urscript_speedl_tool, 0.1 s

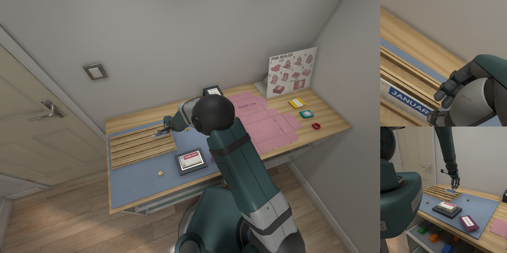R -140 774 475, -19 98 -6, -29 0 96, 15, tips 15 31 124, 21 62 125, 4 61 126. Base. Head 26 57. Camera 875, 0 84 54, 100 0 0

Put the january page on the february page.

speedl(in_tool([-0.024, 0.000, 0.098, 0.00, 0.00, 0.00]), a=5)
rq_move(214)
set_thumb([0.000, 0.000, 0.000])
set_index([0.000, 0.000, 0.000])
set_middle([0.000, 0.000, 0.000])
set_base([0.000, 0.000, 0.00])
set_head([0.00, 0.00])
